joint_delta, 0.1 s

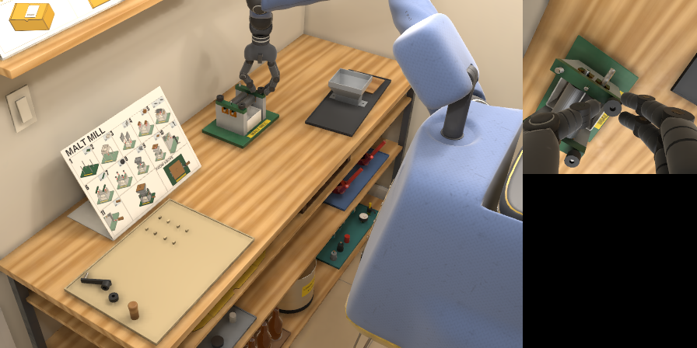R joints 121 45 -147 76 -62 28 -92, 861 -606 149, 1 0 -100, -87 -49 -1, 27, tips 0 -25 177, 15 24 178, -15 24 178. Torso joints 667. Base. Camera -147 1031 1297, 41 -67 -63, -85 -53 1

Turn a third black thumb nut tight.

R500500500501500502270499t500501500i500499500m500500500 T501
